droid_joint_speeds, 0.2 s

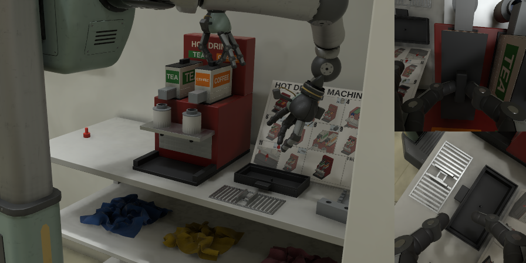R joints 83 49 -105 73 -72 26 72, 525 -323 152, -21 35 -91, 75 65 8, 28, tips 0 -24 144, 23 102 129, 0 22 146, -23 103 129. L joints 112 -6 -119 61 -73 35 71, 606 -32 338, -2 0 -100, -8 100 0, 7, tips 0 14 144, 23 -79 145, 0 -11 146, -23 -86 142. Torso joints 844. Base. Camera -630 -861 576, 77 56 -30, 59 -81 2

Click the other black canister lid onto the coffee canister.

[0.00, -0.01, 0.00, -0.01, 0.00, 0.00, 0.00, 0.77, 0.000, 0.000, 0.000, 0.000, 0.000, 0.000, 0.000, 0.000, 0.000, 0.000, 0.000, 0.000, -0.03, 0.01, 0.00, 0.02, 0.01, -0.03, 0.01, 1.00, 0.000, 0.075, 0.041, 0.000, 0.000, 0.000, 0.000, -0.108, 0.082, 0.000, 0.000, 0.000, 0.001, 0.000, 0.000, 0.00]
